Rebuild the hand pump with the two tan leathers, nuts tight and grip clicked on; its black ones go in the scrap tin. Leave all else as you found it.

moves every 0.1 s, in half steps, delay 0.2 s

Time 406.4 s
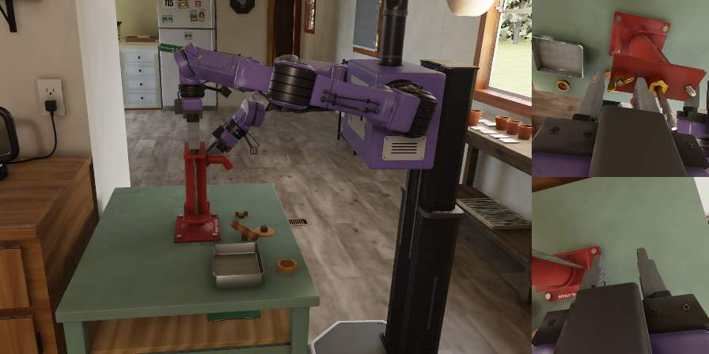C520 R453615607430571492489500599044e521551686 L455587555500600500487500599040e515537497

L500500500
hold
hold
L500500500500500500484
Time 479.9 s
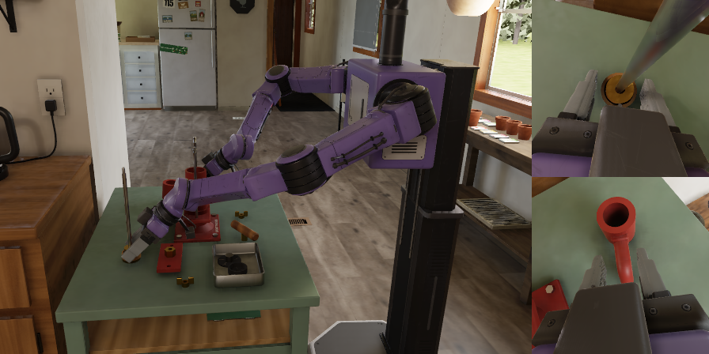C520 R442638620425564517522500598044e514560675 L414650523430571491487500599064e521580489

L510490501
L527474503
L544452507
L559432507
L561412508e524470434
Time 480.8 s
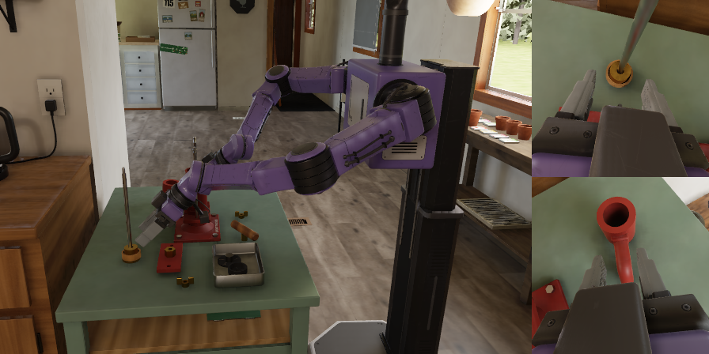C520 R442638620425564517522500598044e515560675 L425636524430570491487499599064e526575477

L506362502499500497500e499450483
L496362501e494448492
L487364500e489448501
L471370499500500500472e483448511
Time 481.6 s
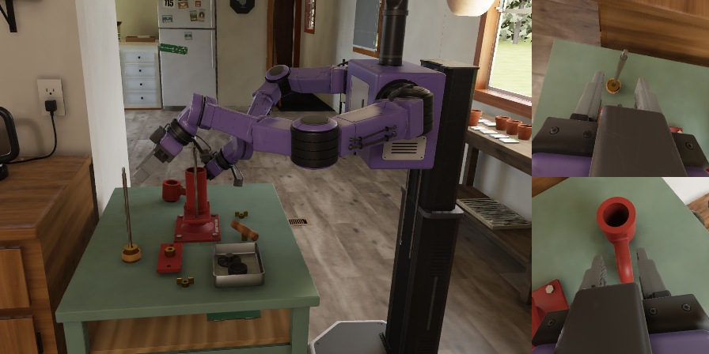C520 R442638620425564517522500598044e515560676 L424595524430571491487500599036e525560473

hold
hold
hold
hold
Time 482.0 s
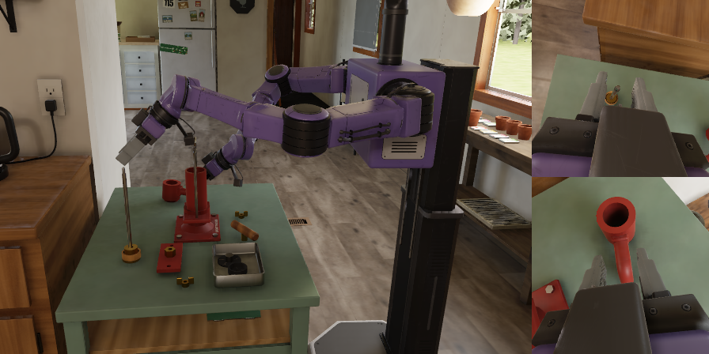C520 R442638620425564517522500598044e514560675 L416586523430571491487500599036e521556478

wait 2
L500500500
R495506503 L500510500
R488518504497500501500 L500528500
R481532506 L497548501
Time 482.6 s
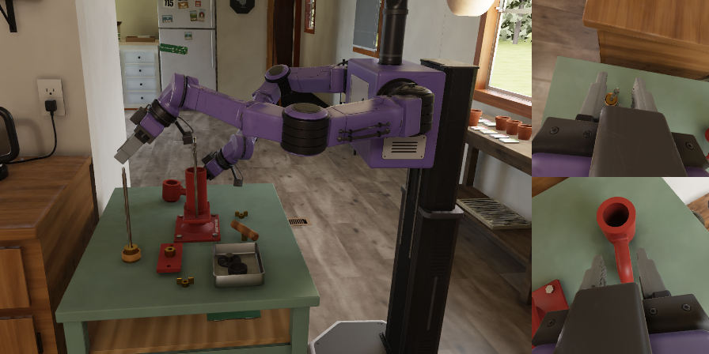C520 R442638620425564517522500598044e514559675 L415586522430571491487500599036e521556479

R477542507 L497560501e502528501
R475544506 L498562499
R475542506 L500560500
R482530504 L502546501
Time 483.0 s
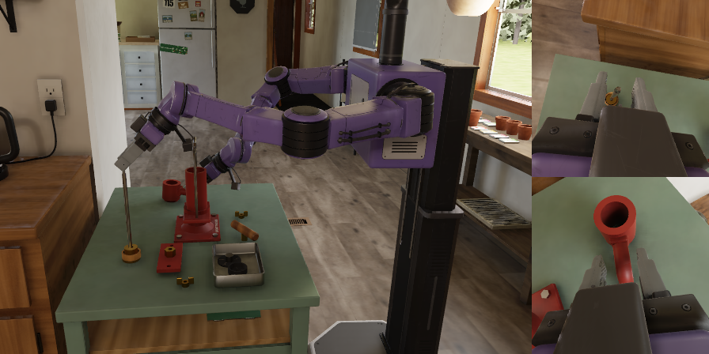C520 R439642621425564516522501598044e514561674 L415591523430571491487500599036e521558479

R490520503 L502528501
R495508503
hold
hold
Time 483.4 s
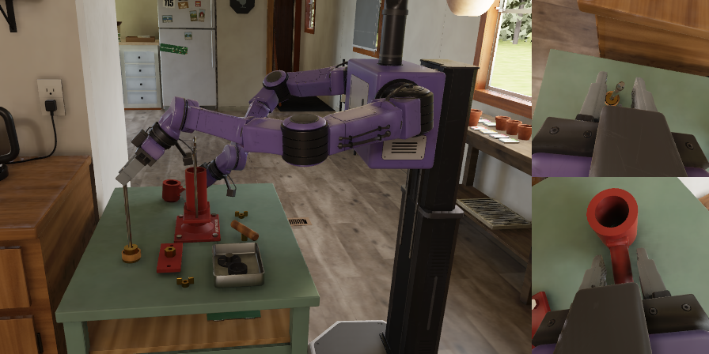C520 R436648621425564516522501598044e513564671 L415600523430571491487500599036e522561479

hold
R501500498498500499460 L500500500500500500464
R501500498498500499460
R500498500500500500470 L500500500
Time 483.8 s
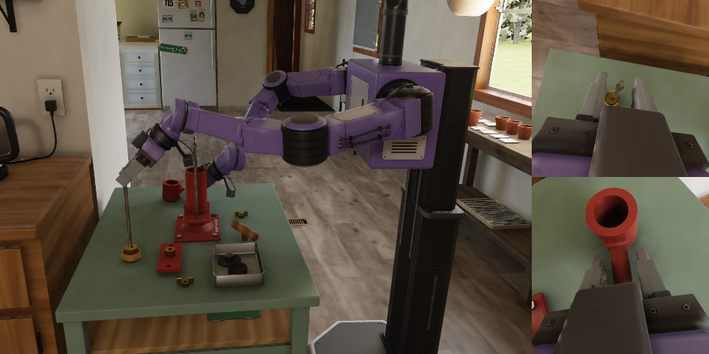C520 R436648622425564516522501598043e513564671 L415600523430571491487500599036e522561479

hold
hold
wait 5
R500492500 L500492500
R500478500 L500478500
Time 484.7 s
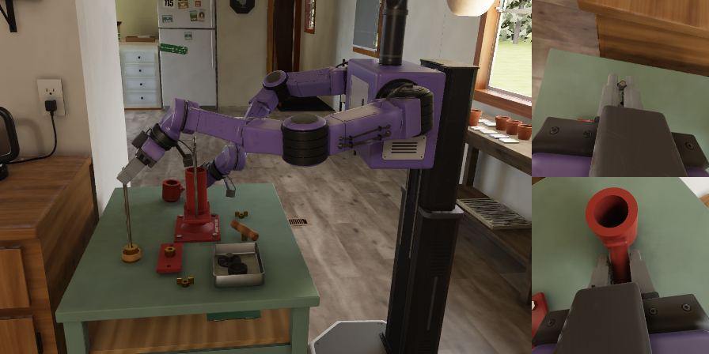C520 R436648622425564516522501598028e513564671 L415600523430571491487500599009e522561479

R502464501 L500464500
R503454499 L502450501
R504456499 L504454499
R504468499 L504466499
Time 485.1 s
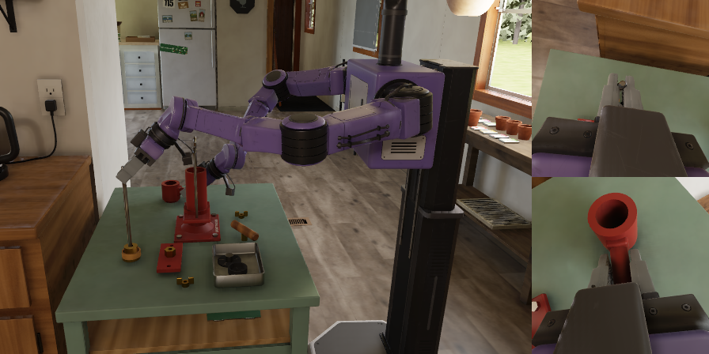C520 R435646622425564516522501598028e513563672 L414598523431572491487500599009e521560479

R500478500
hold
hold
R503492499501500504500
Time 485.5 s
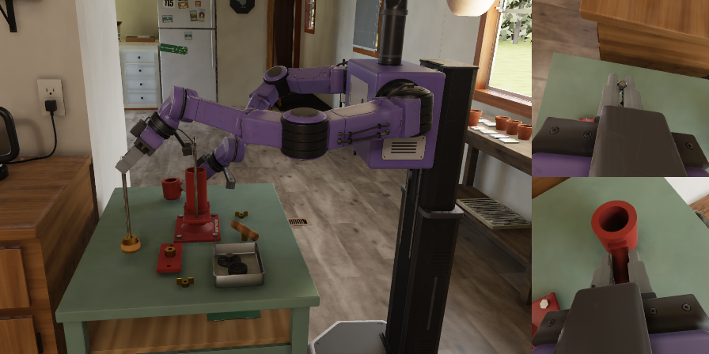C520 R436641622426565516522501598024e513560673 L415593523430571491487500599009e521558479

hold
hold
hold
hold
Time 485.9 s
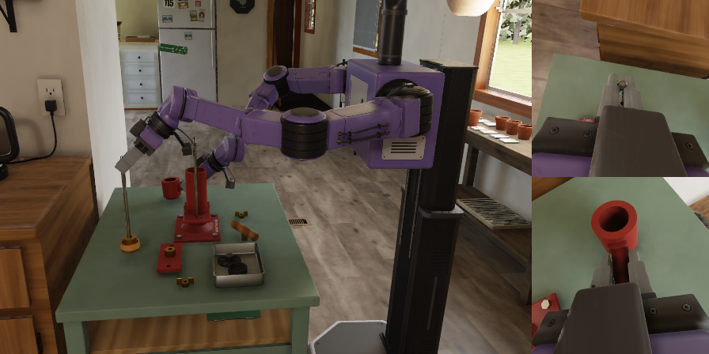C520 R436641622425565516522501598024e513560673 L414593522430571491487500599009e521558479

hold
R504492501 L506494500
Re506506508
R504492501 Le500508500
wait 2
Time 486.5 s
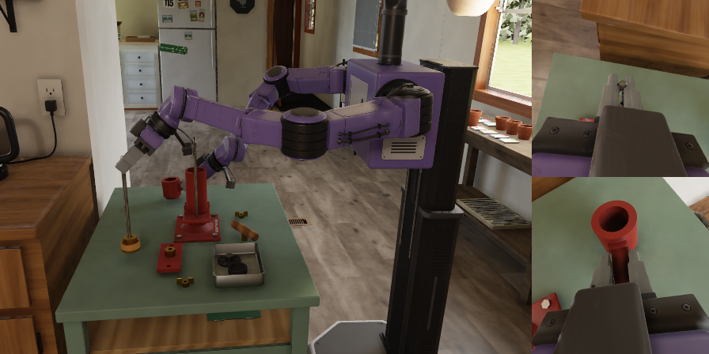C520 R436641622425564516522501598024e514560674 L415593522430571491487500599009e521558479

hold
hold
L512476515
L521456530
L533428551
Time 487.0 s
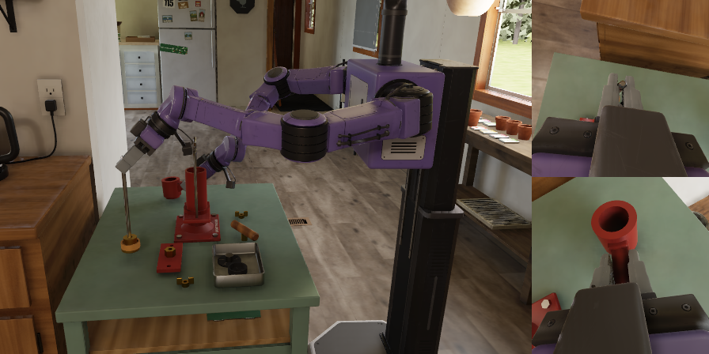C520 R436641622425564516522501598024e514561674 L415593522430571491487500599009e521559479

L541412567
L546400577e488462521
L549396580
L549394580
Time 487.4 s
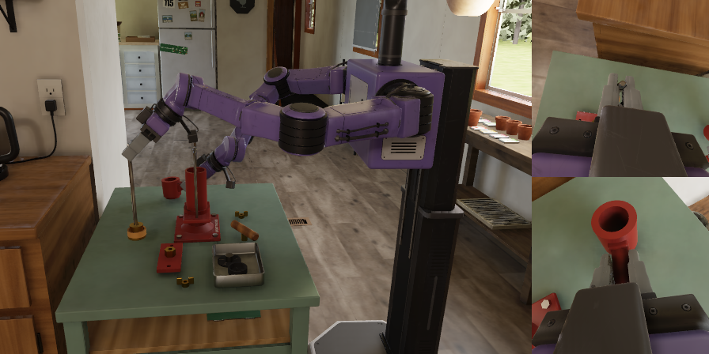C520 R436641622425564516522501598024e514561674 L418584529431572491487500599009e520555480

L548392582
L551392581e488450542
L552394583e487452551
L558398583
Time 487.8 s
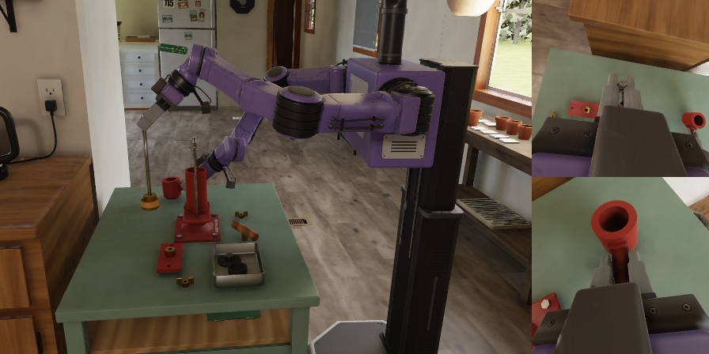C520 R436641622425565516522501598024e514561674 L425569542431572491487500599009e518547485

L562402584501500504500
L573416584
L582434581e501450540
L587466568e502468526
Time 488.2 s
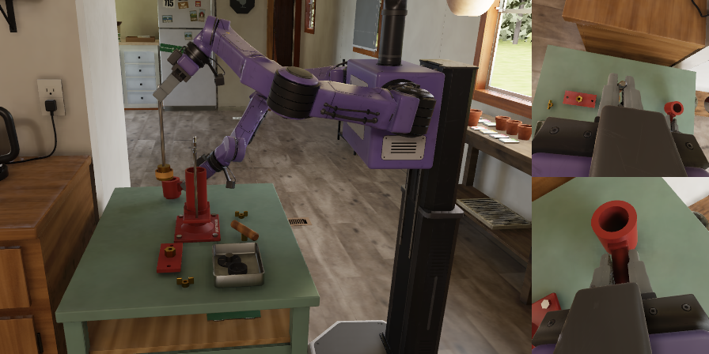C520 R436641622425564516522501598024e514561674 L434553555431572491487500599009e516539493

L583498549e503482510
L564526530
L544538513
L526532505
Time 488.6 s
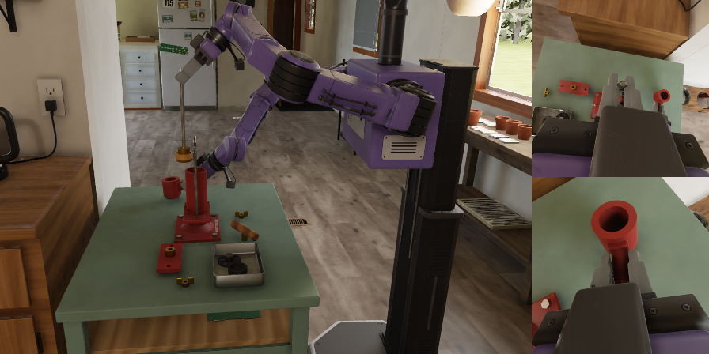C520 R436641622425564516522501598024e514561674 L446546567430571491487500599009e516532498

R503494499
hold
hold
hold
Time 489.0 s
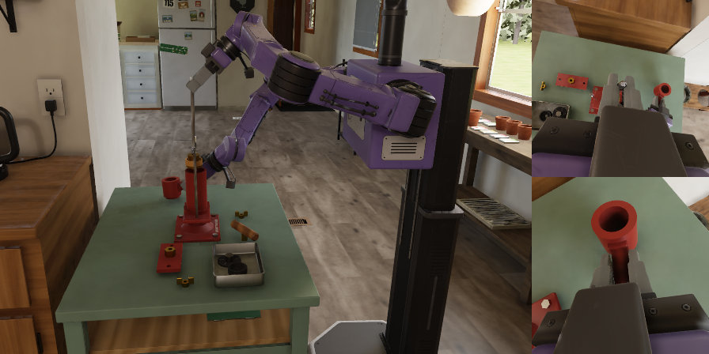C520 R436641622425564516522501598024e514561674 L451551569430571491487500599009e517533497

hold
L505504497
L506512496500500500500
L506520496
L506524496
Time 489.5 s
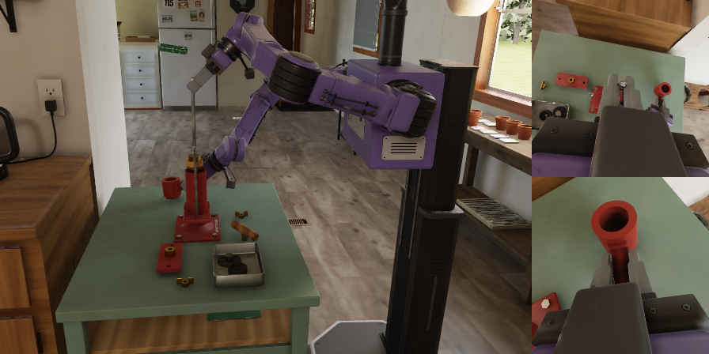C520 R436641622425564516522501598024e514561674 L451552569430571491487500599009e517533497

L505526497e496520494
L504528499
L504538499501500498500
L504548499
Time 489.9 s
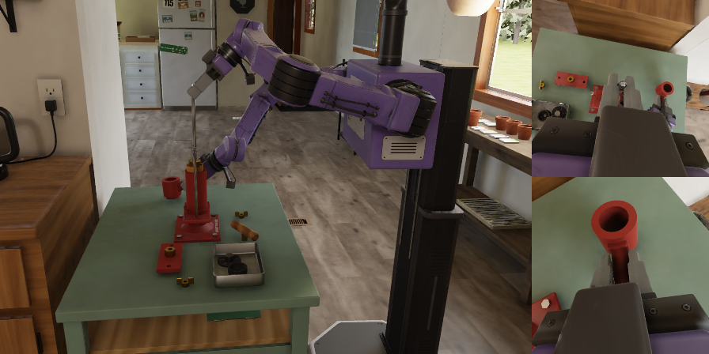C520 R436641622425564516522501598024e514561674 L452556568430571491487500599009e517535495

L504564499
L503572499e496534494
L503572499e494542494
L504568499
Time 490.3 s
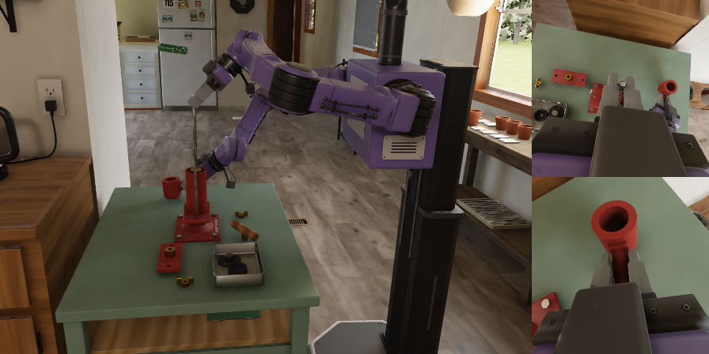C520 R436641622425564516522501598024e514561674 L452564568430571491487500599009e516538494

L504560499
L504550499
L504530499
L504514499
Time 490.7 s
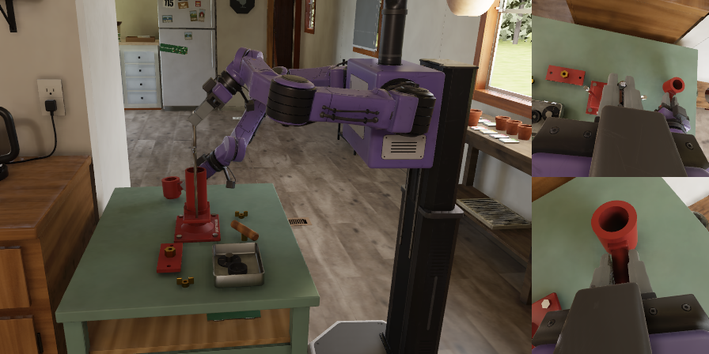C520 R436641622425564516522501598024e514561674 L452575568430571491487500599009e515545493

hold
hold
hold
hold
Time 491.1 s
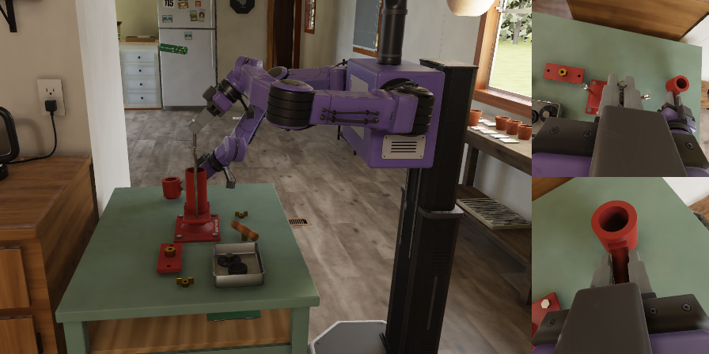C520 R436641622425564516522501598024e514561674 L452579568431571491487500599009e515546493

R508468490501498503500 L503500499500500500527
R513442479501496504500
R520408467501494504500
R525388458501492504500 L506496500
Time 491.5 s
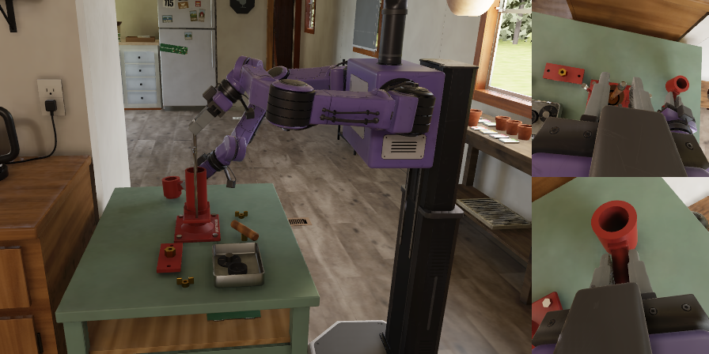C520 R436639621425564515521501598024e514561674 L452579568430571491487500599036e515546493

R530374449501490504500 L523478501
R531366445501488504500 L543460504e505474497
R533362441503488505500 L564456498501500492500e508470488
R534360442503486505500 L576468488501502484500e513474475
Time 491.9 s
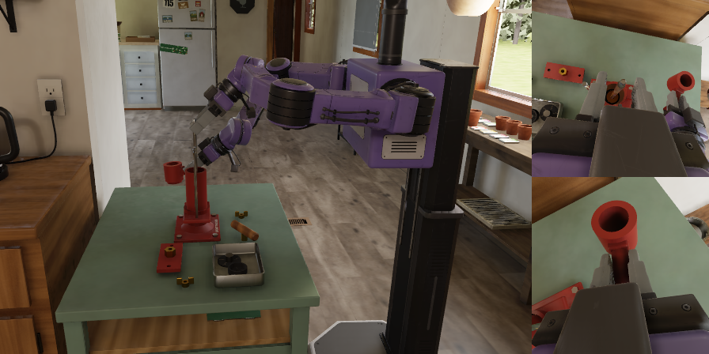C520 R440623615424564512517502599024e515553676 L453578568431571491487500599036e515546493

R535360440502486507500 L572508461503502473500e519490456
R536362438500486506500 L559548438503502467510e524518436
R534364438500488506500 L541586417504502463500e530542424
R534362438501488504500 L523606407505502461500e533562422
